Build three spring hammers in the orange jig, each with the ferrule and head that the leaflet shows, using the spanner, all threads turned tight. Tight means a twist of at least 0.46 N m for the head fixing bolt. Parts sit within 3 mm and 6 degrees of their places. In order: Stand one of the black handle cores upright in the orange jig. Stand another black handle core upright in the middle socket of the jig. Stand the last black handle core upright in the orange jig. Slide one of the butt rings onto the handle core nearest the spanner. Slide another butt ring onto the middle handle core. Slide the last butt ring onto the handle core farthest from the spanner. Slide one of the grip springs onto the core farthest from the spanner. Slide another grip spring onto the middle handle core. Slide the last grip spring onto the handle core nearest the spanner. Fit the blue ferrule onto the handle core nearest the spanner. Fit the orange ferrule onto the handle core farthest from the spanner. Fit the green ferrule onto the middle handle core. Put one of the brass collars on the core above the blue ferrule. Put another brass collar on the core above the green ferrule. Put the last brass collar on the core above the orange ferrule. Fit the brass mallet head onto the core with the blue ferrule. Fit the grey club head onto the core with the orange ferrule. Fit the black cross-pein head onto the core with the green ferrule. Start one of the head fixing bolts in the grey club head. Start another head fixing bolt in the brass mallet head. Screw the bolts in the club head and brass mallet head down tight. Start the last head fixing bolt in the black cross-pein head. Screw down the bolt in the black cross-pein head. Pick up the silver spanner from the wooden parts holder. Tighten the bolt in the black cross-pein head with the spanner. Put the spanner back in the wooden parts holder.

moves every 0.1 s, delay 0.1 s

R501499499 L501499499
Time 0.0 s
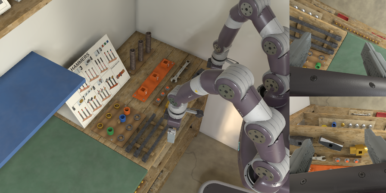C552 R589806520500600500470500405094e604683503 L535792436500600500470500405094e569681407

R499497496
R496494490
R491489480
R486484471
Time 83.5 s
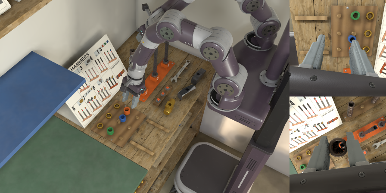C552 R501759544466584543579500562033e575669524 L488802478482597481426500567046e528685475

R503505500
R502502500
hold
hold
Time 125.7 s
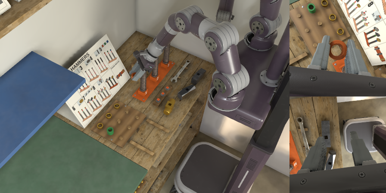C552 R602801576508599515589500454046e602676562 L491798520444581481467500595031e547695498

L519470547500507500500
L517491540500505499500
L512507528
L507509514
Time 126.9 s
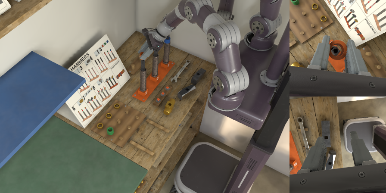C552 R602801576508599515589500454046e603676562 L500789541443581487477500597031e555692506

L501506499
L501506499
L500505499
L500503499
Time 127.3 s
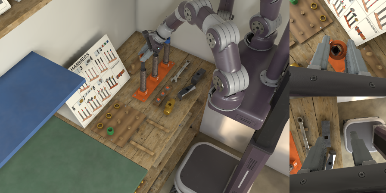C552 R602801576508599515589500454046e603676562 L500792542442581487478500598031e555695507

hold
hold
hold
L501507498
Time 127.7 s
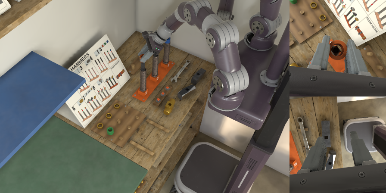C552 R602801576508599515589500454046e603676562 L500793542442581487478500598031e555695507

L501515498
L500520499
L500521499
L501521499
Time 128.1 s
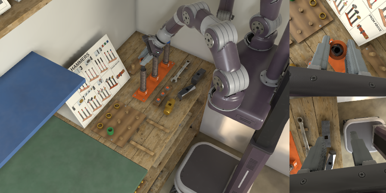C552 R602801576508599515589500454046e603676562 L500800542442581487478500598031e554700509

L501519498
L501516498
L500513498500500500512
L500506499
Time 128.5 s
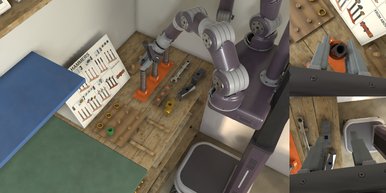C552 R602801576508599515589500454046e603676562 L500808541443581487478500598034e553707511

hold
hold
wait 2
L507497500
L515493501501500500503
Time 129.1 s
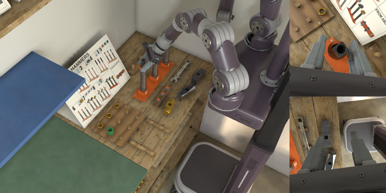C552 R602801576508599515589500454046e603676562 L500809542442581487478500598043e553708511

L526491498
L534492492
L533501476
L524511461499499499500
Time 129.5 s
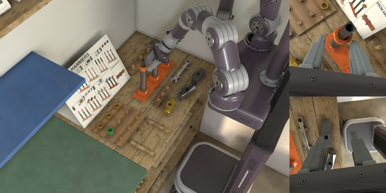C552 R602801576508599515589500454046e603676562 L510807541442581488478499598046e559704510

L503520451500496499500e497505484
Re496500504 L483524448500492500500e484513482
L469525450500489500500e474518484
L462523453499487500500
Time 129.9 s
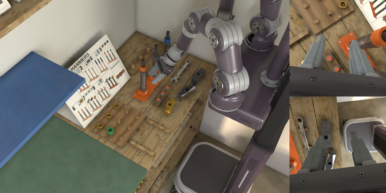C552 R602801576508599515589500455046e602676562 L512814522443581484473500596046e558705504

L458522455500486500500
L456520456500486501500
L455520457500487501500
L454519458500487501500
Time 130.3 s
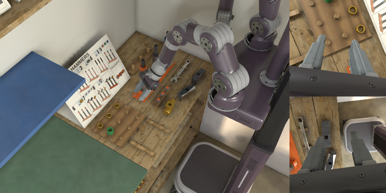C552 R602801576508599515589500454046e602676563 L495824504448581473454500589046e543714498

L454519458500486501500
L454520459500486501500
L455522460500486500500
L457524462500487500500
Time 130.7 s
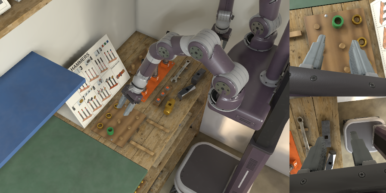C552 R602801576508599515589500454046e602676563 L475833487454581463437500578046e528725489

L467526471500490501500
L479524482500494501500
L490514491
hold
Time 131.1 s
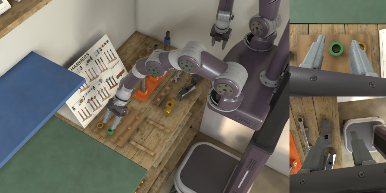C552 R602801576508598515589500454046e602676563 L461844475461581457426501567046e519740482

L500499501500500501500
hold
hold
hold
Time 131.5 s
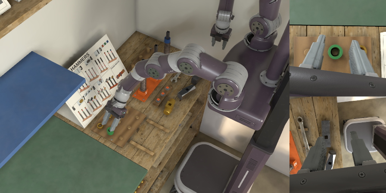C552 R602801576508599515589500454046e602676563 L460845474461581456426500567046e519742482

hold
L501509500
L501519501
L501522501
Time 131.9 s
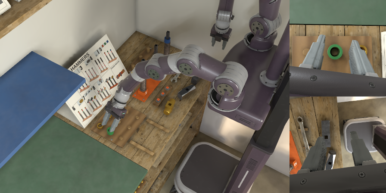C552 R602801576508599515589500454046e602676563 L460848474461581456426500567046e519744482

L501519501
L502517501501501500500
L501514500
L501507499
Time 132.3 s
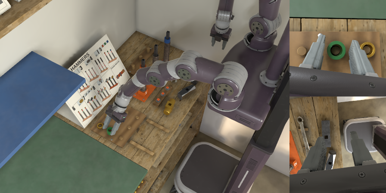C552 R602801576508599515589500454046e602676563 L460856475461581457426500567046e520753481

L501502499
hold
L501499500500500501460
L501499500500500501460
L501499500500500500460
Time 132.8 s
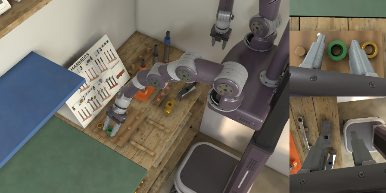C552 R602801576508598515589500454046e602676563 L460858475460581457426500568043e521756481

L501499499500500500490
L501499499500500500490
L501499499500500500490
hold
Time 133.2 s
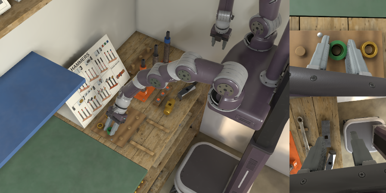C552 R602801576508599515589500454046e602676563 L460858475460581457426500568032e521756481

hold
L500499500
hold
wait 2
L501491500
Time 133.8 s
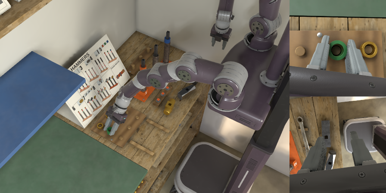C552 R602801576508599515589500454046e602676563 L460858475460581457426500567032e521756481

L502481501
L505467507500504500500
L509457515500507500500
L515451524500511499500
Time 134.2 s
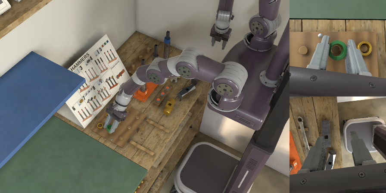C552 R602801576508598515589500454046e602676563 L461850476459581458428499570032e520747482

L520450530500513499500
L524450533500514499500
L526452534499515499500
L528453536499515500500
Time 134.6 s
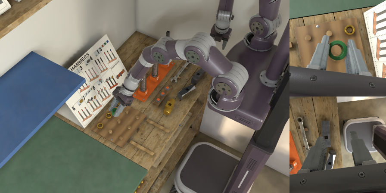C552 R602801576508598515589500454046e602676563 L468830488452581467442499582032e526723488

L529456536500515500500
L531456537500515499500
L531457537500515499500
L530458539500515499500
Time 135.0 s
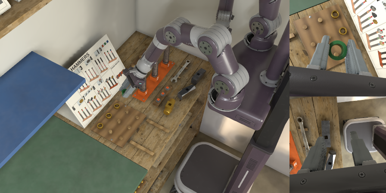C552 R602801576508598515589500454046e602676563 L481811504446581478462500593032e538704492

L530458541500515500500
L529460543500515500500
L528463545500515499500
L528468549500515499500
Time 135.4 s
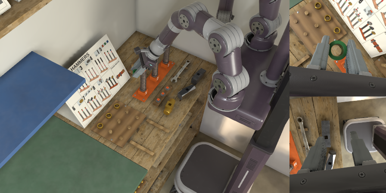C552 R602801576508599515589500454046e602676563 L494793521442581491483500599032e550689495

L527473552500515500500
L526481556500516500500
L526490559500516500500
L527500560501516500500
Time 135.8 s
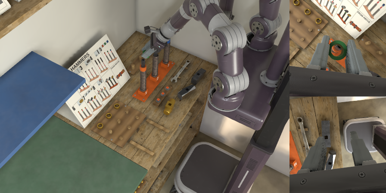C552 R602801576508598515589500454046e602676563 L505783542442581503505500600032e559683500

L526508557501516500500
L520514545501513500500
L514517530501508500500
L507511514501504500500
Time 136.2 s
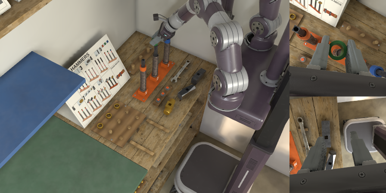C552 R602801576508599515589500454046e602676563 L515786565443581514526501597032e563690510

L503503503501502500500
L501499499
hold
L500500499
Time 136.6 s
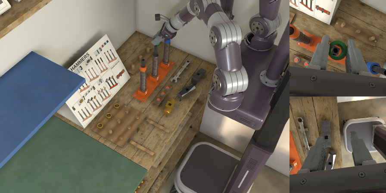C552 R602801576508599515589500454046e602676563 L517789569444581517530500596032e564693512

L500504499
L500507499
L500509499
L500508499
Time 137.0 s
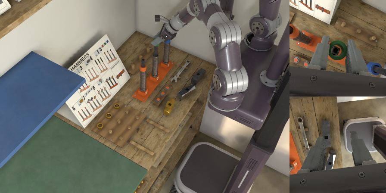C552 R602801576508599515589500454046e602676563 L517791569444581517529500596032e564695512

L501505499
hold
hold
L500498498
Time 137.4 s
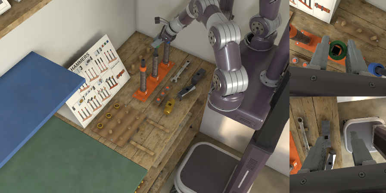C552 R602801576508599515589500454046e602676563 L517793570444581517529500596032e564697513

L500500498
L500506498
L500514499
L500520499
L501522498
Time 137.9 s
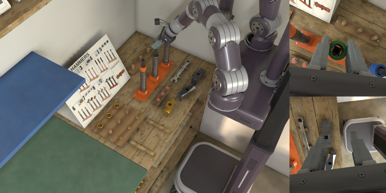C552 R602801576508599515589500454046e602676563 L517797570444581517529500596032e563699514

L501521498
L501519498
L501515499
L500512499500500501511
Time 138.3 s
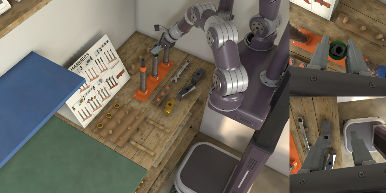C552 R602801576508599515589500454046e602676563 L517806569444581517529500596032e563707516

L500507498
hold
hold
hold
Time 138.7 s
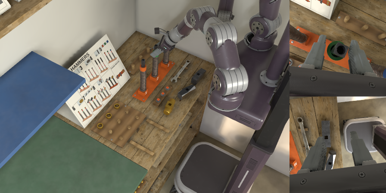C552 R602801576508599515589500454046e602676563 L517810569443581517529501596043e563710517

hold
L501499499
L502499499
L507496497
L514493493
L522491485501499500500e513487491
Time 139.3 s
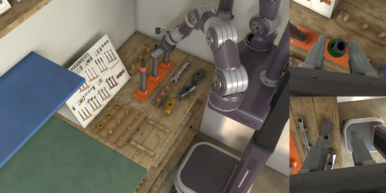C552 R602801576508599515589500454046e602676563 L519809569444581517529501596043e563709516

L528493475501498500500e517485488
L523501460500495500500e514488485
L514509447499493500500
L499517440500492500500
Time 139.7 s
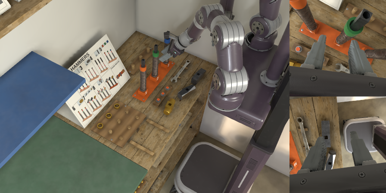C552 R602801576508599515589500454046e602676563 L528808556442580515525500597043e569704511

L484520441500491500500
L472521445500491500500
L464521449499492500500
L457521455499492500500
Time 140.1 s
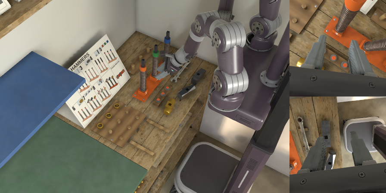C552 R602801576508599515589500454046e602676563 L520816533441581508513499599043e565706503

L452522460500491500500
L449522468500492501500
L446523474500492501500
L444524483500492500500
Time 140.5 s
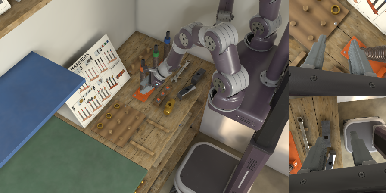C552 R602801576508599515589500454046e602676563 L499826518441581501501500600043e551714496

L444526490500492500500
L443528495500492501500
L446529500500494501500
L458528502500496500500
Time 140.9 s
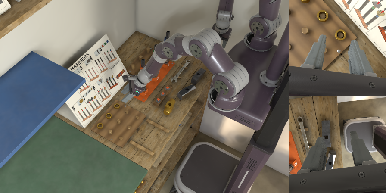C552 R602801576508599515589500454046e602676563 L475838515442581493489500599043e536729495

L473524502
L487514502501499501500
hold
hold
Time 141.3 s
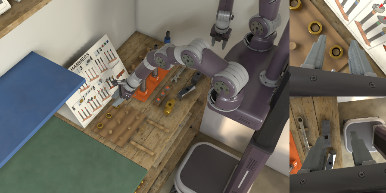C552 R602801576508599515589500454046e602676562 L465847516442581492486500599043e529743495

hold
hold
hold
hold
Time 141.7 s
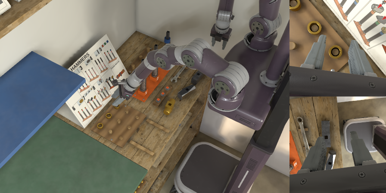C552 R602801576508599515589500454046e602676563 L465847516442581492486500599043e529743495

L500500500
hold
hold
hold
L502508499500497500500
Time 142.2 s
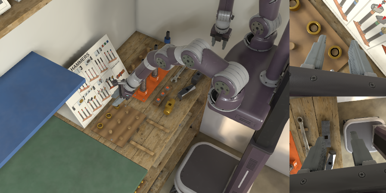C552 R602801576508599515589500454046e602676563 L465847516442581492486500599043e529743496

L503518500500494500500
L503521500500494500500
L502518500500496500500
L502515499
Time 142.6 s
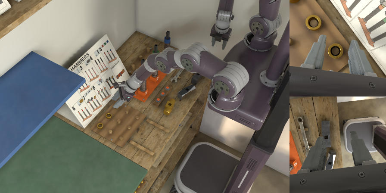C552 R602801576508599515589500454046e602676563 L465854517443581488480500598043e530751497

L502513499
L501507500
hold
hold
